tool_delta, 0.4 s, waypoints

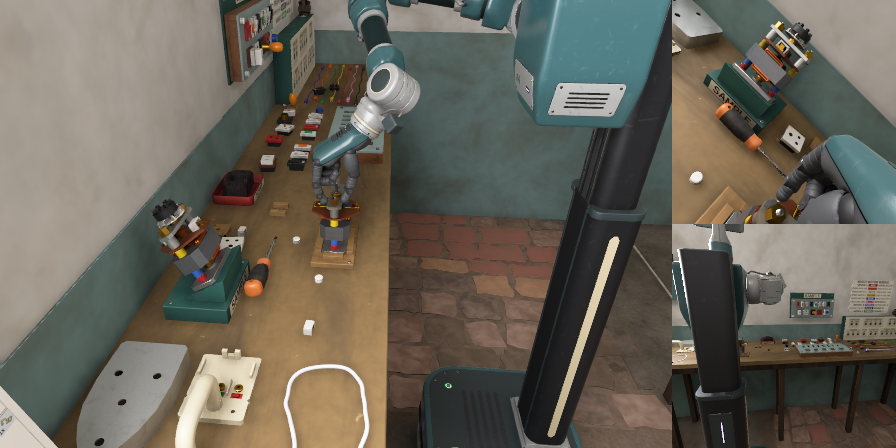R -3 440 844, 0 100 -1, -100 0 -9, 11, tips 15 29 124, 15 66 125, 7 44 74, -10 40 66, -21 39 60. Base. Camera 1375, 0 51 86, 100 0 0

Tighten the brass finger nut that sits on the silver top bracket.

R499501500500500493491t500505500i500492500m500500500l501500499 B500500500
